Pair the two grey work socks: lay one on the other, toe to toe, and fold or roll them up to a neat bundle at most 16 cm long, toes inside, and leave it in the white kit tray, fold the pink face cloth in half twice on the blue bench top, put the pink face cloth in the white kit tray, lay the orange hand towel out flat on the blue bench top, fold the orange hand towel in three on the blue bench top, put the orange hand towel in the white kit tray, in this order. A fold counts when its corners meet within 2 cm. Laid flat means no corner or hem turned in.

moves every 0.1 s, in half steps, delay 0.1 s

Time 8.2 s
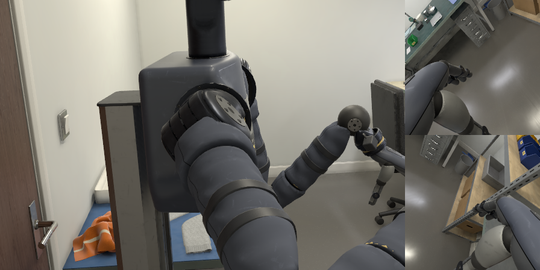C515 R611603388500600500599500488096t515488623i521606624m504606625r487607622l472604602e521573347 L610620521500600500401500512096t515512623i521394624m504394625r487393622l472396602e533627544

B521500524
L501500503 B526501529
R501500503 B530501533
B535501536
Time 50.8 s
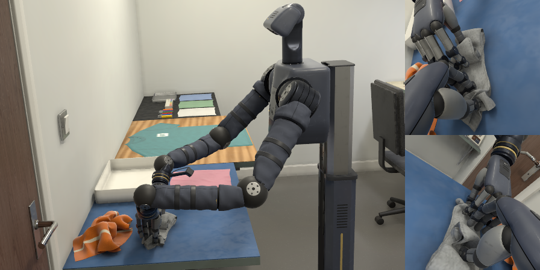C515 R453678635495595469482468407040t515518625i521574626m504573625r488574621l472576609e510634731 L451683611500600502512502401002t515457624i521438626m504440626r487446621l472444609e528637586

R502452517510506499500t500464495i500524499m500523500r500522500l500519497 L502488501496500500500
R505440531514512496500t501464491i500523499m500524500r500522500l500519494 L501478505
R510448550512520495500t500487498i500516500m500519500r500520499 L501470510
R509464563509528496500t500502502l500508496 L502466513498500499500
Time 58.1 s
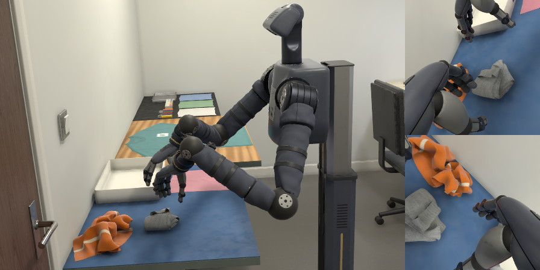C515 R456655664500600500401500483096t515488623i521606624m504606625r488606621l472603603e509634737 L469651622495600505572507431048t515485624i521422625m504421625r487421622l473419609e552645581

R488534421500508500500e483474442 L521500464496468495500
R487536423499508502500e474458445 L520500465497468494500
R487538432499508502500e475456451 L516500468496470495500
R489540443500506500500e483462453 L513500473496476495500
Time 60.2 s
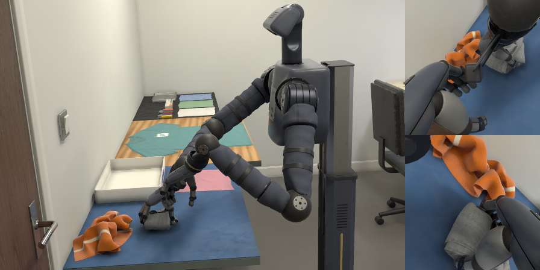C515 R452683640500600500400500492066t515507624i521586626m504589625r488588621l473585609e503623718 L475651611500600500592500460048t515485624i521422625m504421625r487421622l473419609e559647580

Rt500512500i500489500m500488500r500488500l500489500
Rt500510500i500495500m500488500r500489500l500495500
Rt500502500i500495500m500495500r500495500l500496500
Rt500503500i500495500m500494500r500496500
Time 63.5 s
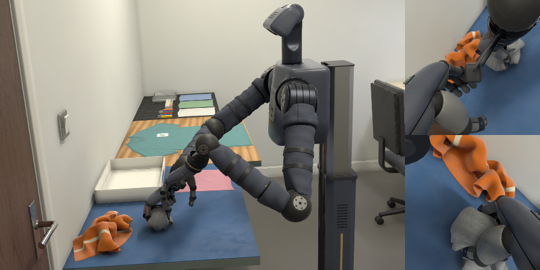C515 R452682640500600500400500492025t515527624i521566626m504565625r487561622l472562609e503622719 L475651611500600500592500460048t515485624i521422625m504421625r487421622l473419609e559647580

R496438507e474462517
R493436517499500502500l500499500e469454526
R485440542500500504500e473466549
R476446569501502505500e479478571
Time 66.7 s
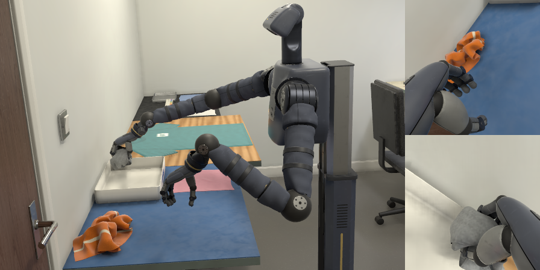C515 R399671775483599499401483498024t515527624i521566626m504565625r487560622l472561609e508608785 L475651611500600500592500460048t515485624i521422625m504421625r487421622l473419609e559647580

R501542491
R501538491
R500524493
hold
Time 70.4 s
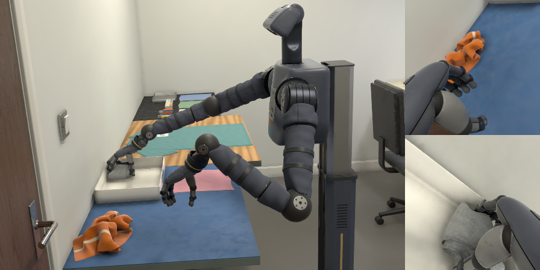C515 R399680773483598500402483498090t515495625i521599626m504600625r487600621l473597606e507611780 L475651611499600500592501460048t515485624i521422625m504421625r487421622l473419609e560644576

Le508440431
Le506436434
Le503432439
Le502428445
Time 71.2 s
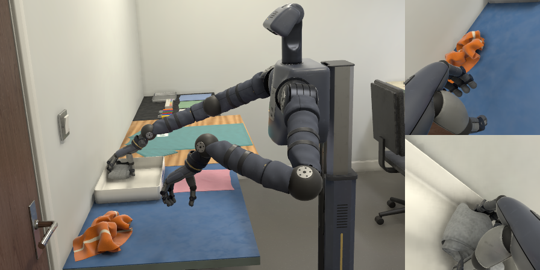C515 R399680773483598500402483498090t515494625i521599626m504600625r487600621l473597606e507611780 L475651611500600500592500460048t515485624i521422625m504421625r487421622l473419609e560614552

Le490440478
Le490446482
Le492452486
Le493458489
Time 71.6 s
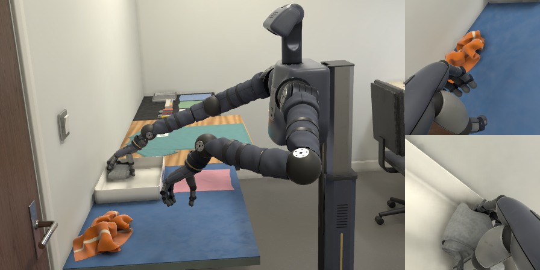C515 R399680773483598500402483498090t515494625i521599626m504600625r487600621l473597606e507611780 L475651611500600500592500460048t515485624i521422625m504421625r487421622l473419609e558602548

Rm499500500 Le493464491
Le492466493
Le490470497
Le492474498
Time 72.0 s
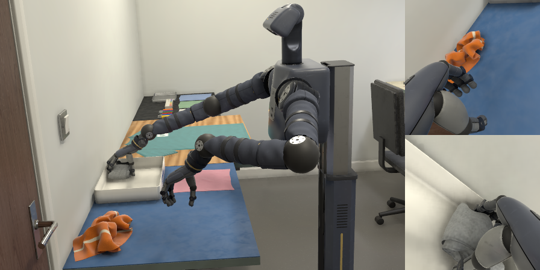C515 R399680773483598500402483498090t515494625i521599626m504600625r487600621l473597606e507611780 L475651611500600500592500460048t515485624i521422625m504421625r487421622l473419609e556595547

Le495476497
Le495476497
hold
Le493484500
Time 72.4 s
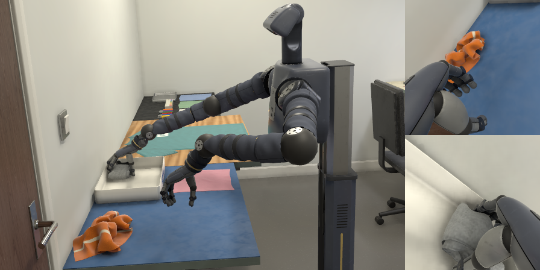C515 R399680773483598500402483498090t515494625i521599626m504600625r487600621l473597606e507611780 L475651611499600500592501460048t515485624i521422625m504421625r487421622l473419609e555590546

Le494480499
Le493482500
Le494480499
R500488500 L503500511500498500500
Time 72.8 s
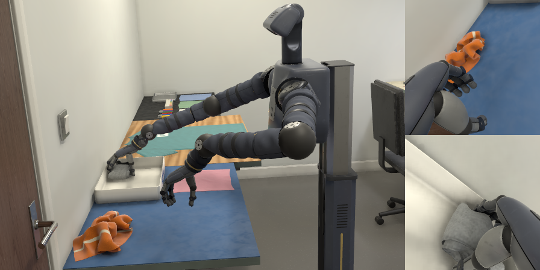C515 R399680773483598500402483498090t515494625i521599626m504600625r487600621l473597606e507611780 L475651611500600500592500460048t515485624i521422625m504421625r487421622l473419609e554586546

R500466500 L504502528500496500500
R500446500 L508506546500496500500
R502434501e505466531 L508504558500494500500
R509434501e514466536 L508504565500494500500
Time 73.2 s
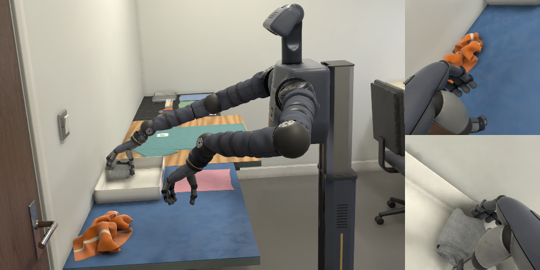C515 R399671772483598500402483498090t515495625i521599626m504599625r487600621l473597606e508606785 L476652618500600500593501462048t515485624i521422625m504421625r487421622l473419609e547588548

R518438501498500499500e521470540 L508504570500494500500
R541452501 L510506578500492500500e431526534
R572470500499500497500 L512506590500490500500e420534546
R592482501500500496500 L513506600500490500500e412542560
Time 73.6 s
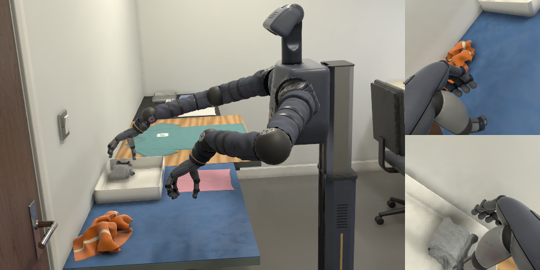C515 R406659773483599500402483498090t515495625i521599626m504600625r487600621l473597606e516601797 L478653634500600500595500468048t515485624i521422625m504421625r487421622l473419609e533594555

R598486502499500495500 L515508601500490500500e409540572
R599488500499500495500 L513508600498490499500
R600488499500500493500 L511508599500488500500
R600488499 L511508599500488500500
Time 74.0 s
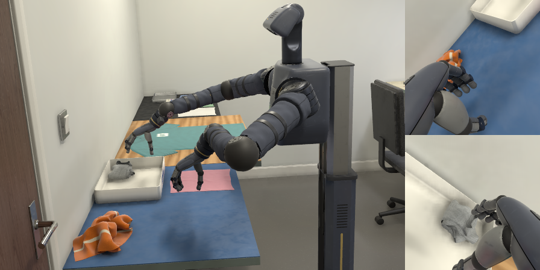C515 R427656773486599500401486498090t515495625i521599626m504600625r487600621l473597606e532597810 L480655657500600500597500476048t515485624i521422625m504421625r487421622l473419609e514604573

R599488500499500495500 L514508599500490500500
R599488500499500495500 L513506600500490500500e445532609
R598490502500500493500 L513508600500490500500e454526614
R596496503500500493500 L513508600499490502500e465526616
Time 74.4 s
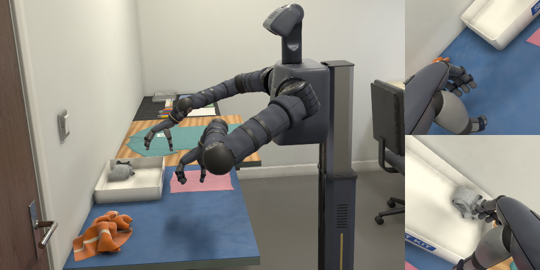C515 R449653773489599500401489499090t515495625i521599626m504600625r487600621l473597606e548591817 L483656679500600500599500484048t515485624i521422625m504421625r487421622l473419609e501612597

R592502505500500493500 L514508599500490500500e476526616
R587510509500500493500 L514506599500490500500e484520614
R582518514500500493500 L514508599500490500500e493516614
R580524514501500491500 L514508599500490500500e502512612
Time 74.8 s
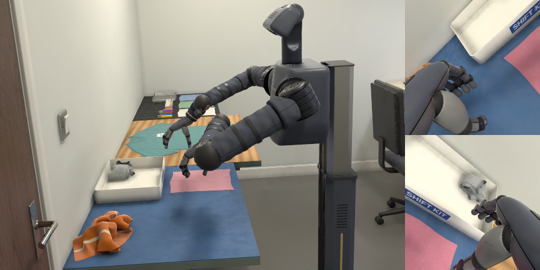C515 R469654775493600500400493499090t515495625i521599626m504600625r487600621l473597606e562584821 L486658701500600500600500492048t515485624i521422625m504421625r487421622l473419609e498616622

R577526515499500490500 L512508598500490500500e509510607
R568522514500498493500 L511506585502490501500e513506593
R556518512499500495500 L507504567502492501500
R535512507500500496500 L505502542
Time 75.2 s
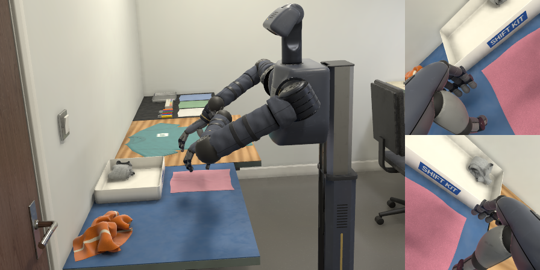C515 R485659778498600500400498499090t515495625i521599626m504600625r487600621l473597606e571577821 L488660721500600500600500500048t515485624i521422625m504421625r487421622l473419609e500618643

hold
R501500498
L499500497500500500500
L500500500
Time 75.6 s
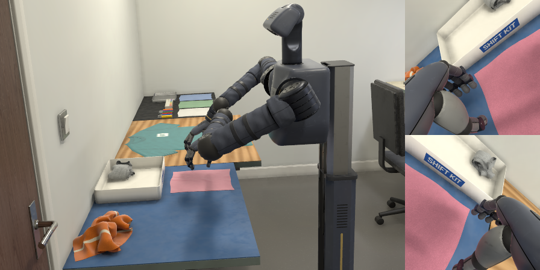C515 R488660778500600500400500499090t515495625i521599626m504600625r487600621l473597606e572576821 L489660725500600500600500501048t515485624i521422625m504421625r487421622l473419609e501618645

hold
R502510501t500507500i500492500m500491500r500491500l500492503 L500510500t500505500i500495500m500495500r500495500l500497500
R502528501t500511500i500488500m500488500r500487500l500489503 L500528500
R502548501499500502500i500489500m500488500r500488500l500494502 L498546499501500503500l500497500
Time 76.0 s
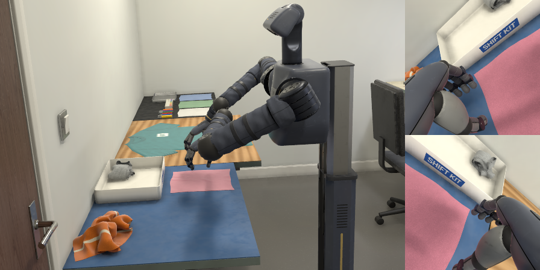C515 R489662779500600500400500499082t515498625i521594626m504595625r487595621l473592608e571577821 L489662725500600500600500501052t515487624i521419625m504419625r487419622l472418609e501619645

R502562501499502502500t500509499i500496500m500495500r500495500l499498500 L497560501500502504500l500497500e521536496
R502562504501502503500t500502500i500496500m500495500r500496500l499501499 L500562500e533548496
R502550501t500503500i500496500r500497500l499502499 L502550501e534548497
R503538499i500499500m500499500l499503498 L502538501e525534496
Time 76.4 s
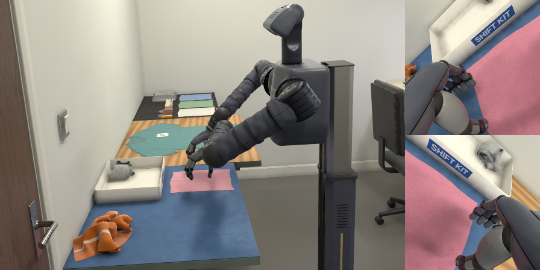C515 R489674779498600500400498500064t515507625i521586626m504586625r487586621l473583611e566582821 L489674725499600499600501500058t515490624i521417625m504417625r487417622l472414609e507628644

R501532498t500508500i500498500m500499500l499503498 L501532498
R500528500t500501500i500499500l499503498 L499530497
R499528502t500506500i500495500m500497500l499503498 L500530500e523526497
R500522500t500498500i500499500m500499500l499504498 L500522500e524528498
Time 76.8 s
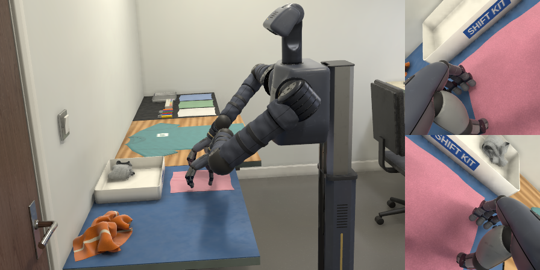C515 R489681779498600500400498500057t515512625i521584626m504584625r487584621l473582611e564586821 L489681725498600500600502500058t515490624i521417625m504417625r487416622l472414609e511633644

Rl499504498
Ri500502500l499504498 L500502500
R500504500 L500502500
Rl499503498
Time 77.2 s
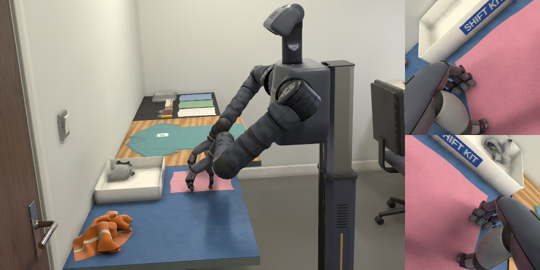C515 R489683779498600500400498500057t515511625i521583626m504583625r487584621l473582611e563586821 L489683725499600500600501500058t515490624i521417625m504417625r487416622l472414609e513635644

Rt500498500l499503498 L500502500
Rl499503498 L500504500
Rl499504498 L500506500
R500506500l499504498 L500508500t501500501
Rt501497500l499504498
Rl499504498
Rl499503498 L500508500499500502500
Rl499503498 Lt502500500
Rl499503498
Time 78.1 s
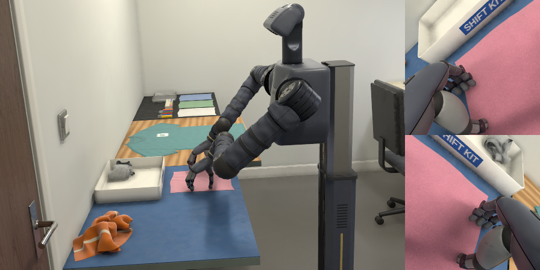C515 R489683779498600500400498500058t515511624i521583626m504583625r487584621l473582611e563586821 L489683725499600500600501500058t514490625i521417625m504417625r487416622l472414609e513635644

Rt501507500i500492500m500492500r500492500l499500498 Lt501493500i500509500m500508500r500508500l500509500
Rt500512500i500488500m500488500r500488500l499497498 Lt501488500i500513500m500512500r500512500l500513500
Ri500488500m500488500r500488500 Lm500512500r500512500l500512500
Rt500511500i500488500m500489500r500488500l500492499 Lt501489500i500511500m500512500r500511500l500510500
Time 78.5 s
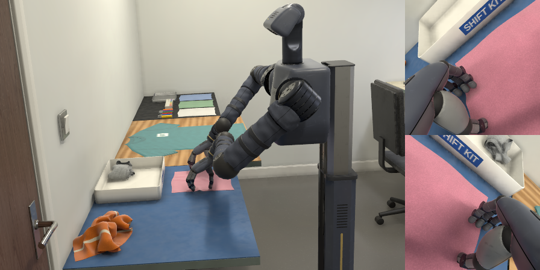C515 R489683779499600500400499500044t514515625i521575626m504575625r487576622l472580610e563586821 L489683725499600500600501500044t514485625i521426625m504425625r487425622l472424609e513635644

Rt501511500i500494500m500495500r500495500l500489500 L497508498t501489500i500504500m500505500r500506500l500505500
Rt501506500i500498500r500495500l500489500 Lt501490500i500504500m500505500r500504500l500504500
Rt501506499i500495499m500498500r500493500l500489500 Lt501496499m500501500r500506500l500506500
Rt501512497i499491498m500495499r500492500l500492500 Lt501490497i500507499m500505499r500507500l500507500
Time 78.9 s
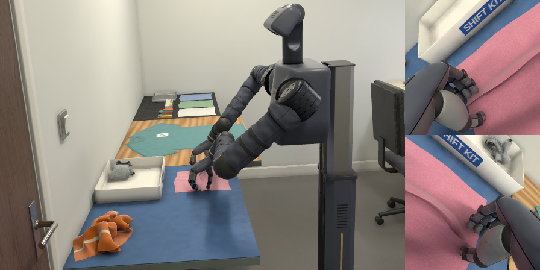C515 R489683779499600500400499500028t515524625i521567626m504568625r487567622l472568609e563586821 L489683725499600500600501500027t514476625i521433625m504433625r487433622l472431609e513635644

Rt502516495i499488497m500493498 Lt502484496i499510498m500506499r500507499l500507500
Rt501514496r500496500l500497500 Lt502484496i499509498m500506499
R500504500t501508498i500495499m500496500r500497500l500497500 Li499507498m500504499
R501504498t500500501i500499500r500497500 Lt500497500i500503500m500503500r500503500l501503500
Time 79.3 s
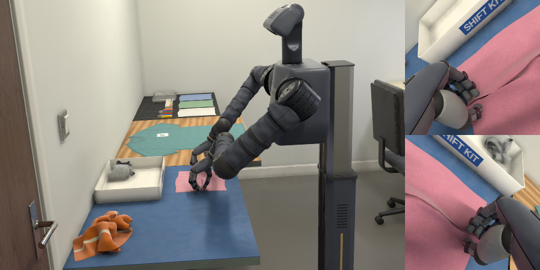C515 R489684779498600500400498500004t516539620i520556623m504561623r487559622l472561609e563587821 L488684725498600500600502500005t516461621i520443623m504440624r487441621l472439609e513635644

Rt500496502i500500501m500500501r500497500l500497500 L501506498t499502501i500501500
R500506500t499496502m500500501r500497500l500497500 L500508500t499504502i501500501m500501501r500503500l500503500
Rt499495502i500501501 Lt499505502m500501501r501503500l500503500
Rt499495502r500498500l501498500 Lt499505502
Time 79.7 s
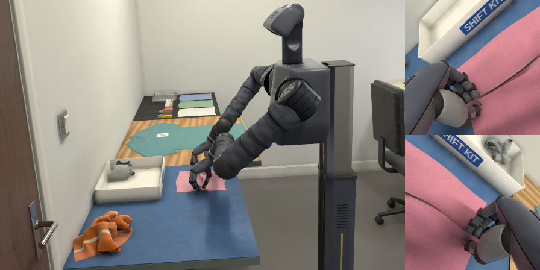C515 R489684779498600500400498500005t516537622i520555624m504559624r487556622l472558609e563587821 L488684725497600500600503500005t516463622i521444624m504442624r487444621l472442609e513635644

R502508501t499495502m500500501r500498500l501498500 Li500499501r500502500l500502500
Rt499495502 Lr500502500l500502500
Rt499494502 Lt500505501
Ri501501501r500499500l500499500 Lm500501501
R501508503m500500501 L500508500r500501500
Rr500499500 Lm500500501
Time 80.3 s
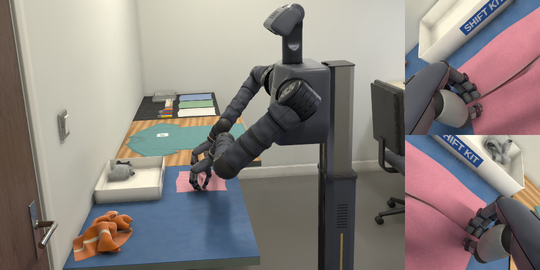C515 R489684779498600500400498500005t516537623i521556624m504558624r487553622l473555609e563587821 L488684725497600500600503500007t515465623i521444624m504443624r488447621l472445609e513635644

Rr500499500l500499500
Ri500500501m500500501r500499500
Rl500499500
Rt500496501r500499500
Rm500499500r500499500l500499500
Rt500498501l500499500
Rt500503500i500498499m500498500r500499500 Lt500498500i500501500m500501500
R503508502t501509498i500495498m500497499 Lt501492498i500504499m500502499
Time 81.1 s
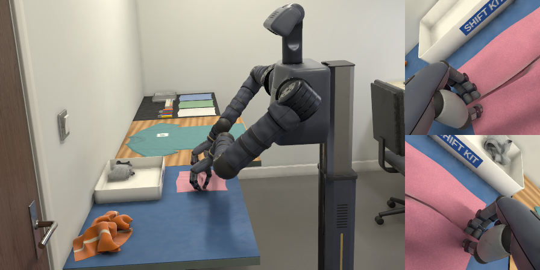C515 R489683779498600500400498500005t515535623i521554625m504556625r487551622l473553609e563587821 L488684725498600500600502500007t516466623i521444624m504443625r488448621l472445609e513635644

Rt501514496i499491497m500495499r500499500l500499500 Lt501487496i500507498m500504499
Rt501513495r500499500 Lt501488496l500501500
Rm500496499r500499500l500498500 Li499505498r500501500
Rt501513495i500492497m501496498r500498500 Lt501489497i499506498m500503499l500502500
R499508502 Lr500502500
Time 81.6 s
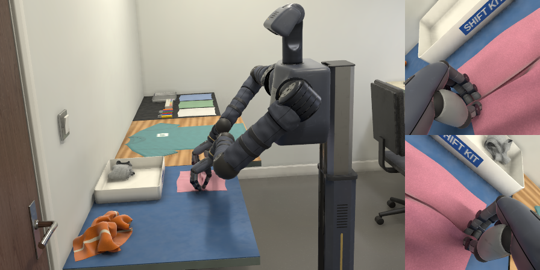C515 R489684779498600500400498500001t515537623i521552625m504554624r487550622l472551609e563587821 L489684725498600500600502500001t516462622i521447624m504446624r488448621l472446609e513635644

Lm500503499
Rm500496499 Lt501488496i500507498m500504499l500501500
L498510499r500501500l500501500
hold
Ri499492497 L498508499i500508498m501504499r500501500l500501500
Rt501514495 Lt501487496
Rl500499500 Li499508497m500504499r500501500l500501500
Lt501486495i499508497m500505498r500502500l500502500
Lt501485495
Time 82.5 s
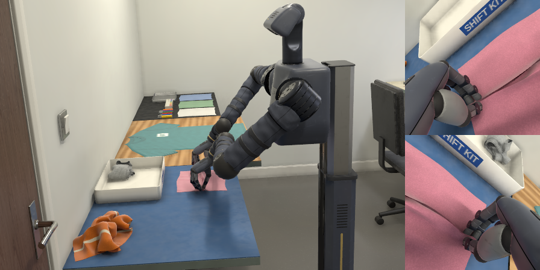C515 R489683779498600500400498500000t516537623i522552625m504553625r487548622l472550609e563587821 L489683725498600500600502500000t516462623i521447625m504447625r488451622l472449609e513635644

hold
R500502500 L501504498
R499484502499500497500 L499484497499500497500i499509497
R497462501499502497500 L497462498m500505498
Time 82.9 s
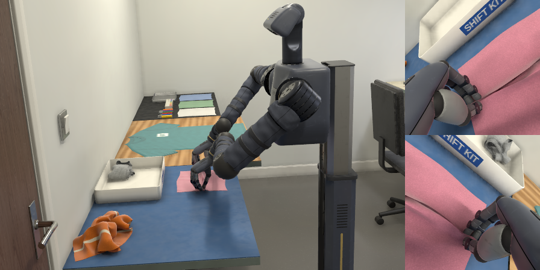C515 R489682779499600500400499500000t516537623i522552625m504553625r487548622l472550609e564586821 L489682725499600500600501500000t516461623i521447625m504447625r488452622l472450609e512635644

R495446497499502497500 L494446494501502498500r500501500l501501500
R488438488 L489440487i500510496m500505498
R471434474501500498500 L472438472t501485494e460458477
R456434460r500499500 L458436461e445436463
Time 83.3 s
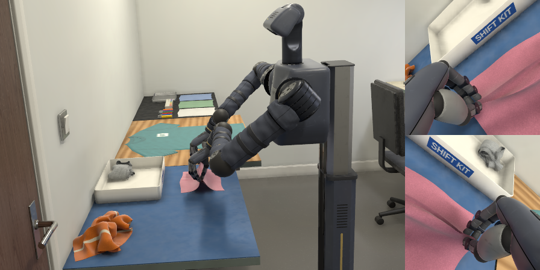C515 R486669777500600500400500501000t516537623i522552625m504553625r487548622l472550609e565582821 L486669722499600500600501499000t516462624i521447625m503448624r488453622l473451609e507629641

R448434454 L447434455e440422456
R447436453 L445436452e447418453
R446446450501500503500 L447446448e463438448
R444458449500500504500 L447458448499500502500e479462448
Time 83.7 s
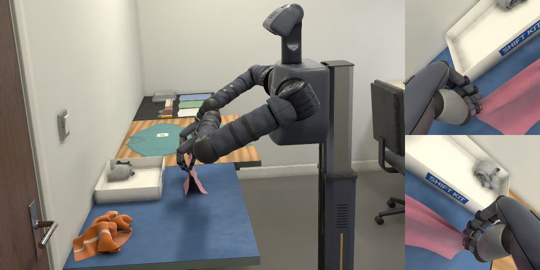C515 R474656766500600500400500501000t516537623i522552625m504553625r487547622l472550609e556587820 L474656711499600500600501499000t516462624i521447625m503449624r488453622l473451609e496613630

R443472448500500504500 L445472447500500504500e489478447
R444482449500500504500 L444480449500500504500e495482449
R450488455501500505500 L450488455500500504500e498486455
R462490466501500505500 L460492465500500504500
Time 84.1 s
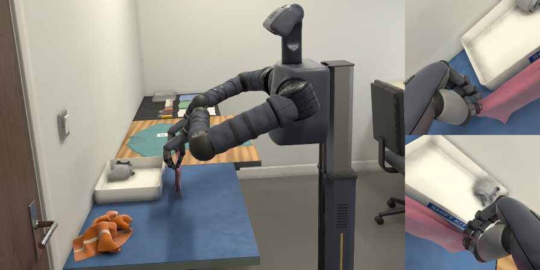C515 R462651755497600500400497501000t516537623i522552625m504553625r487547622l472550609e542593815 L462651700496600500600504499000t516462624i521447625m503449624r488453622l473451609e495609619

R483496481 L481496482
hold
R502500501499500502500
hold
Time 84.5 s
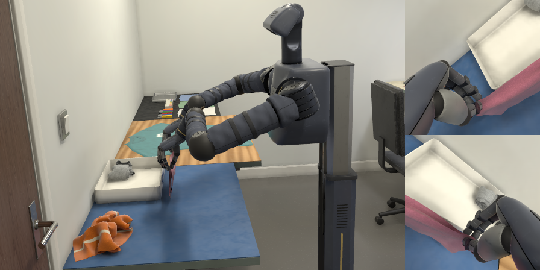C515 R460650753495600500400495501000t516537623i522552625m504553625r487547622l472550609e540595814 L459650698495600500600505499000t516462624i521447625m503449624r488453622l473451609e495608617

R500500500
hold
hold
R516514500500498504500 L521514500501498505500
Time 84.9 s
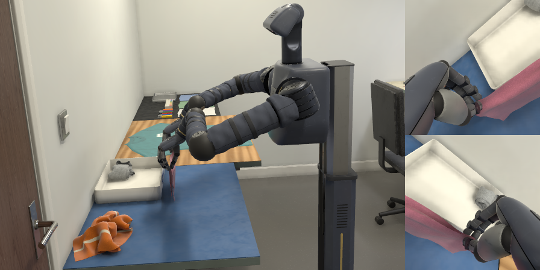C515 R460650753495600500400495501000t516537623i522552625m504553625r487547622l472550609e540595814 L459650698495600500600505499000t516462624i521447625m503449624r488453622l473451609e495608617

R534528501499496509500 L542528499501494510500
R548538501500496512500 L557538501500494512500
R557544501501498514500 L563544502501498514500e514532508
R563550500500498516500m500496498 L566548502500498516500e516534509
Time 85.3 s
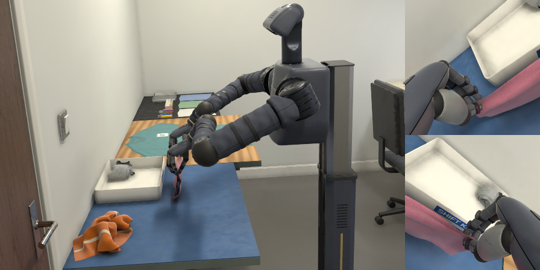C515 R469658753486599500401486498000t516537623i522552625m504553625r487547622l472550609e548595817 L470658698486599500599514502000t516462624i521447625m503449624r488453622l473451609e497615618

R564550501500500516500 L564548501498500515500e517536515
R564548501500500516500 L563548502498500515500e519538516
R563546502500500516500 L563548502500500516500e521538519
R564544501500500516500 L563546502500500516500e522538522
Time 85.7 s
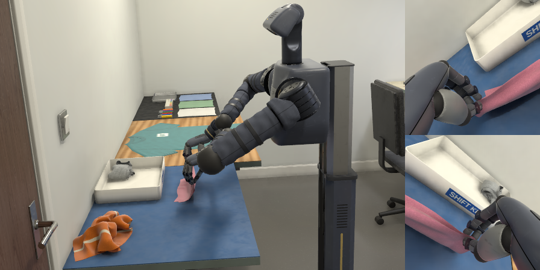C515 R483669753474597500403474498000t516537623i522552625m504553625r487547622l472550609e556596818 L484669699474597500596526503000t516462624i521448625m503449624r488453622l473451609e502623621

R564542501500500516500 L564542501500500516500e524538526
R562536501500500516500 L564538501498500515500e526536527
R562530501499498513500t501514495 L563532502499500513500e535544523
R563522500499498509500 L562524501499500509500e547556511
